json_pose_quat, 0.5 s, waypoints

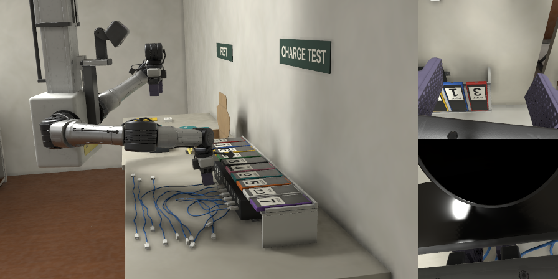R 566 -129 43, 9 3 -100, 22 -98 -1, 16. L 330 207 347, 0 0 -100, 0 100 0, 94. Base. Camera 685 -1866 613, -6 97 -23, 100 5 -3
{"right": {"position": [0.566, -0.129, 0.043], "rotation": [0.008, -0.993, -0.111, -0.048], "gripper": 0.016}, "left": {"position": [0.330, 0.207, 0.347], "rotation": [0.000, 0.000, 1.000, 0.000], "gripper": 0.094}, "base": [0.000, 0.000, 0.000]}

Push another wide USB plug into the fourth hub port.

{"right": {"position": [0.592, -0.123, 0.043], "rotation": [0.008, -0.993, -0.111, -0.050], "gripper": 0.000}}
